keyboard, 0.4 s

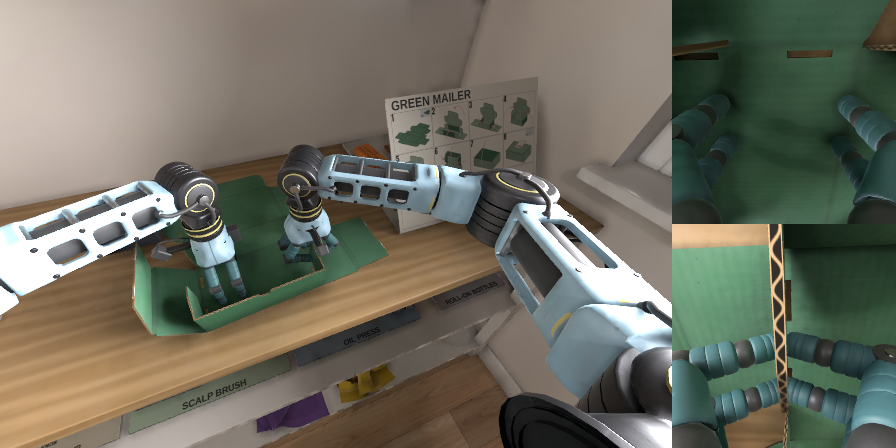R -57 475 382, -2 100 4, -91 0 -41, 0, tips 19 -5 107, 19 7 108, -19 5 107, -19 -4 107. L -220 476 329, 0 100 0, -41 1 91, 81, tips 18 48 131, 19 -49 131, -19 -48 131, -19 49 131. Base. Camera 492, 0 70 71, 100 0 0

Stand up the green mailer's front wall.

L> d2 r17 s1 z3 thumb 1 1 0 middle 0 -2 1 ring 0 -1 0
